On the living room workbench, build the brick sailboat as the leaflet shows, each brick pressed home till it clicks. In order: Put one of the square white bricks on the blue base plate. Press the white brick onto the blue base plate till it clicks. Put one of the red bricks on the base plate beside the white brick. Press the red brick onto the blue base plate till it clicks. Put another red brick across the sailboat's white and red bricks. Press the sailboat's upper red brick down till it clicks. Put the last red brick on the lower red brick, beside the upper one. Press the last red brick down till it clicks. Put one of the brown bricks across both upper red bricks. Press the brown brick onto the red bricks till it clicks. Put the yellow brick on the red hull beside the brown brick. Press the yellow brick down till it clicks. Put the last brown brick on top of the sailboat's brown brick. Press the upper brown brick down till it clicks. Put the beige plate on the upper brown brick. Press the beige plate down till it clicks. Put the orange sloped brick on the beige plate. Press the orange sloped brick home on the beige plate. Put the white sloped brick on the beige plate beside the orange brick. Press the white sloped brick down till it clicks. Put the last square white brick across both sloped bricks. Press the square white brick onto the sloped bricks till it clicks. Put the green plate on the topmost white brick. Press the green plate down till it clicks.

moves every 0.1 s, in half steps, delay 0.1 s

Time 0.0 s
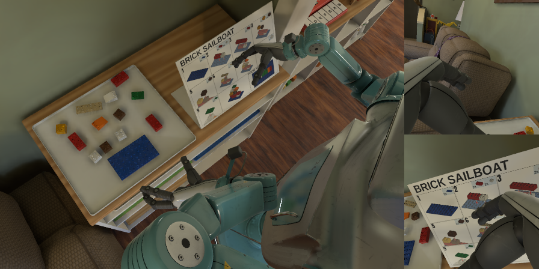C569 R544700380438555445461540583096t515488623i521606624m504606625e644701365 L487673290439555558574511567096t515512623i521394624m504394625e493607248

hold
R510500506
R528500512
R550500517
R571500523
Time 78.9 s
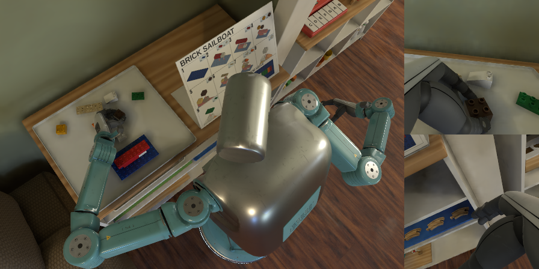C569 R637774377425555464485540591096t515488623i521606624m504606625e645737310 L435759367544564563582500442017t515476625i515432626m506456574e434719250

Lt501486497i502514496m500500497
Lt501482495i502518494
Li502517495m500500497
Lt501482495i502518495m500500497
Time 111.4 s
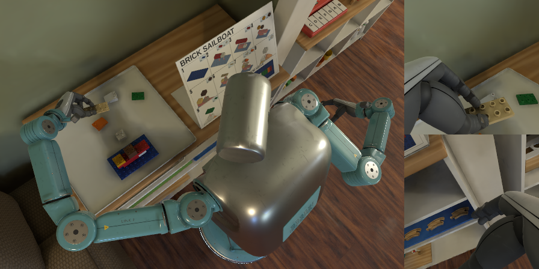C569 R637774377425555464485540591096t515488623i521606624m504606625e645737310 L421727358552582524541501409007t515471624i517442626m506455564e432707259

L576472420500484498500
L578492420500484498500
L578512420500484498500
L571532427500482498500
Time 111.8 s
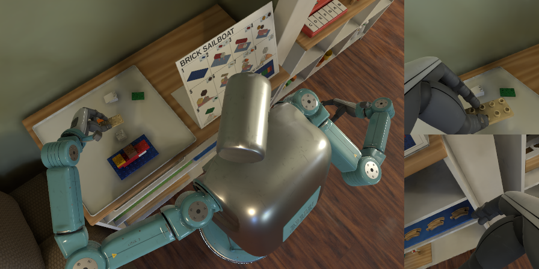C569 R637774377425555464485540591096t515488623i521606624m504606625e645737310 L437721341549582530552501414007t515471624i516442625m506455563e439709239

L561546437500482500500
L542550459500488500500t501489497i502511496
L525546478500494498500t501490498i502510497
L509540490t501491498i502508497
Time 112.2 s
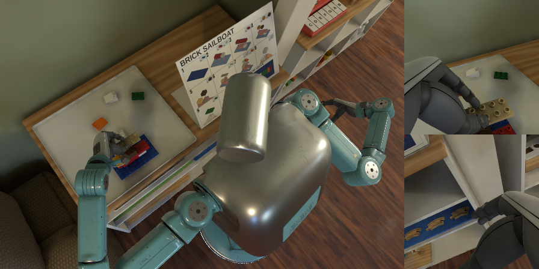C569 R637774377425555464485540591096t515488623i521606624m504606625e645737310 L449729329544582537562502422007t515471624i516442625m506455563e451716223

L502530498t501494498i501506498
L500518500m500501501
Lm500501502
Lt500494499
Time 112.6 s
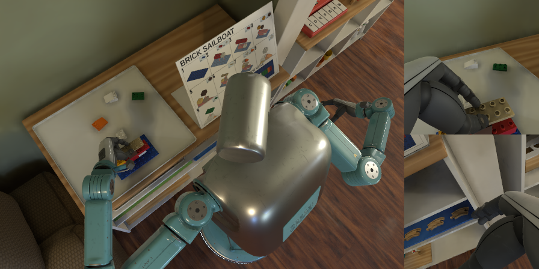C569 R637774377425555464485540591096t515488623i521606624m504606625e645737310 L451736328545581537563501422008t515471624i516442625m507455563e453717221

hold
hold
L496500501496496499500
L494500501491492495500
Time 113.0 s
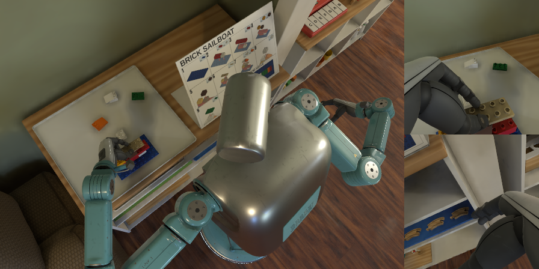C569 R637774377425555464485540591096t515488623i521606624m504606625e645737310 L450736328545581537563501422007t515471624i516442625m507456565e453717221

hold
L498502502
L500504500498498500500
L500504500
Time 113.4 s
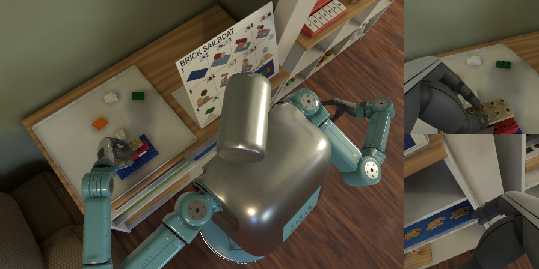C569 R637774377425555464485540591096t515488623i521606624m504606625e645737310 L450736328545582535565496424007t515471624i516442625m507456565e452716222

L502504500500500500500
L500506500
hold
Lt500493498
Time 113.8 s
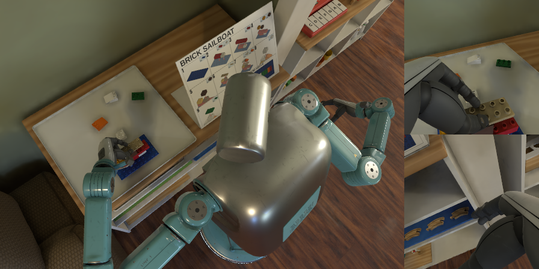C569 R637774377425555464485540591096t515488623i521606624m504606625e645737310 L450737328545582535566496425007t515471624i516442625m507456565e452716222

Lt501492498i501507498
Lt501490497i501509497m500499499
Lt501489497i501510496
L500502500t501490497i501508497
L500500500t500496499i500500499m500502503
Lt500503500i499492500m500503506
Lt500505500i499489500m500501506
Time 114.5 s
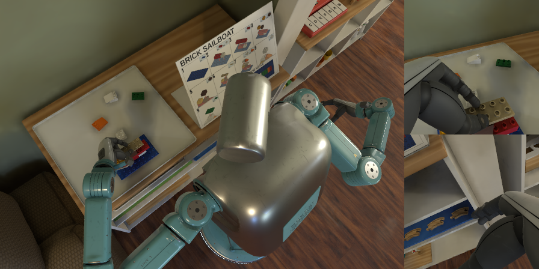C569 R637774377425555464485540591096t515488623i521606624m504606625e645737310 L450737328545582535566496425007t515471624i516441625m507456566e452716222

L500496500t500506500m500500504
L504490497m500500502
L510486488t500501500m500500502
L520490476m500500502e515514483
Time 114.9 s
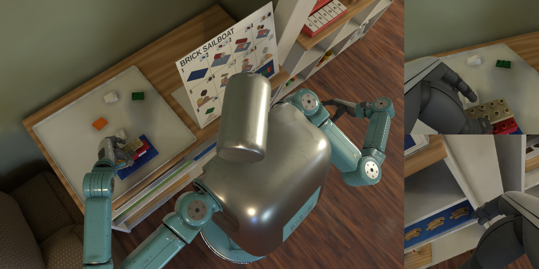C569 R637774377425555464485540591096t515488623i521606624m504606625e645737310 L450736327545582535566496425017t515476624i516431625m507457571e452716222

L522498474m500500502
L517508483m500500502
L509514492m500499502
L501522496
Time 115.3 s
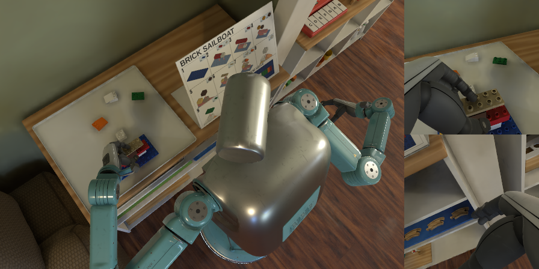C569 R637774377425555464485540591096t515488623i521606624m504606625e645737310 L454736323545582535566496425017t515476624i515430625m507457573e456719219

L498526498
L500530498
L502528498i498498501
L502528498
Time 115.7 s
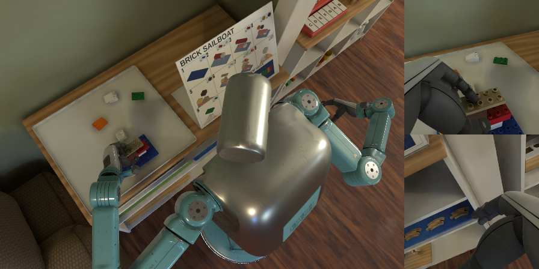C569 R637774377425555464485540591096t515488623i521606624m504606625e645737310 L454738323544582538566499425017t515476624i517433624m507456574e458719217

L504522497
L504512497i497496502
L504508499i497495502
L504508499i496495501
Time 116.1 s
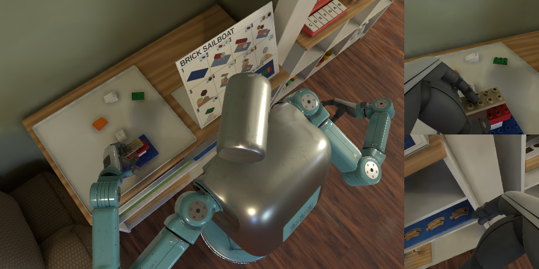C569 R637775377425555464485540591096t515488623i521606624m504606625e645737310 L454737323544582537566499425017t515476624i517432625m507456574e458719217

hold
Li496495500
hold
L500510500t500502500i497493500
L498500500t500506500i497489500
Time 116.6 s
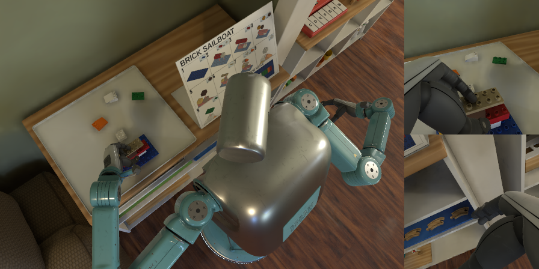C569 R637774377425555464485540591096t515488623i521606624m504606625e645737310 L454737323545582537566498425018t515476624i515431625m507456574e457719217

L498488500i498488500
L492474503i498489500
L483466509501498496500
L461466521507494493500i501503500
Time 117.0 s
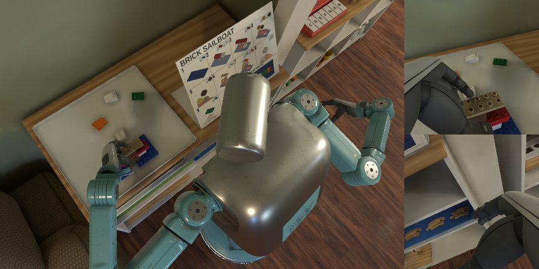C569 R637774377425555464485540591096t515488623i521606624m504606625e645737310 L453733323545582536566496425029t515482624i513419625m507456574e456718219

L437472535511490492500i502506500
L420488546511490492500
L413504551511490492500
L412522553511492492500
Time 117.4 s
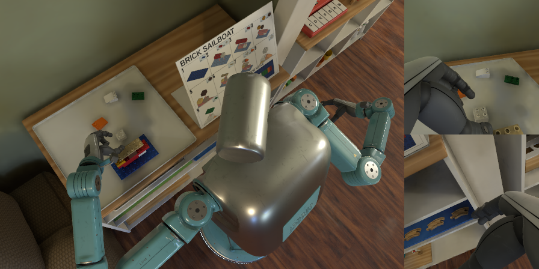C569 R637774377425555464485540591096t515488623i521606624m504606625e645737310 L440728331548576544570497429027t515482624i515424625m507456574e450716224

L413534553511492494500
L417546550511490494500e468492540
L423554547511490494500e470492539
L434560543511490494500
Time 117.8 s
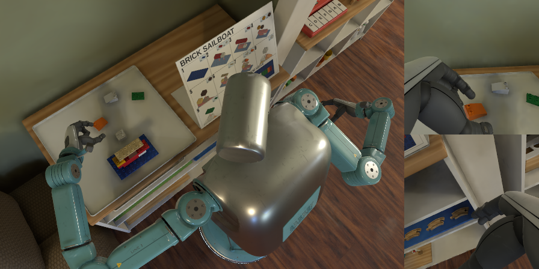C569 R637774377425555464485540591096t515488623i521606624m504606625e645737310 L422736343549570552574498433027t515482624i515424625m507456574e443714233

L448564541509490494500
L469554532508494497500
L485538521504496499500
L494522511
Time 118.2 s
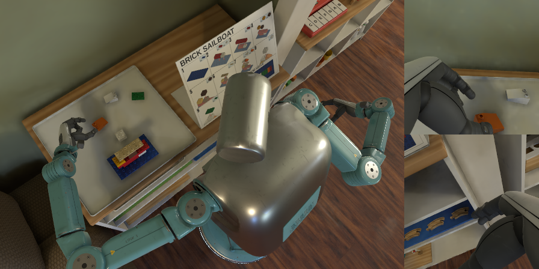C569 R637774377425555464485540591096t515488623i521606624m504606625e645737310 L413747350549565558577500436027t515482624i515424625m507456574e438715240

hold
hold
hold
L507510507502500500500
L515522516
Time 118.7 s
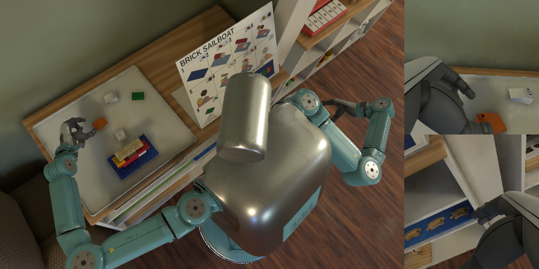C569 R637774377425555464485540591096t515488623i521606624m504606625e645737310 L412749351548565559577500437027t515482624i515424625m507456574e438715241

L520534523
L522538525
L517538519
L510532511
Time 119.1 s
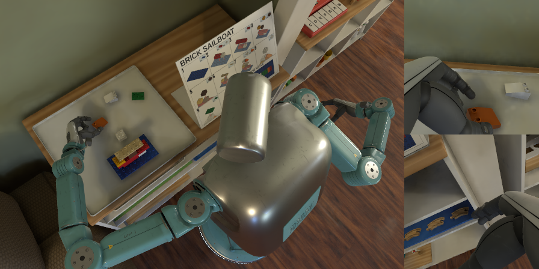C569 R637774377425555464485540591096t515488623i521606624m504606625e645737310 L416755356549564559577500437027t515482624i515424625m507456574e436716244

L503518506
hold
L500500500
hold
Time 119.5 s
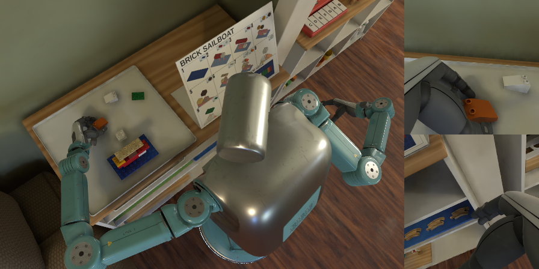C569 R637774377425555464485540591096t515488623i521606624m504606625e645737310 L417759357549564560577500437027t515482624i515424625m507456574e436717245

hold
Lt500496500i500505500
hold
Lt500496500i500505500
Lt500496500i500505500
Li500505500
